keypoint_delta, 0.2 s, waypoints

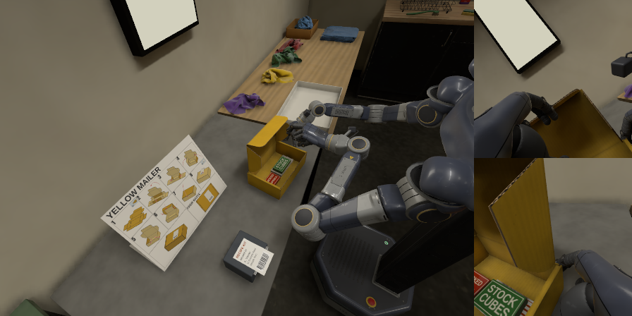R 168 779 800, -25 75 -61, -91 4 42, 96, tips 15 -12 123, 24 99 126, 7 107 125, -10 40 66, -22 39 59. L 188 617 679, -58 70 42, 57 72 -40, 54, tips 15 -13 124, 23 -81 125, 6 -82 125, -10 -41 66, -21 -39 60. Base. Camera 834, -6 72 69, 100 8 0

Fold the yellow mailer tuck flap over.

R500500500501501501501501501t500499500i499497501m500500500r500500500l500500500 L445431537553522463539561473t500498500i500502500m500503500r500500499l500500500 B500500500
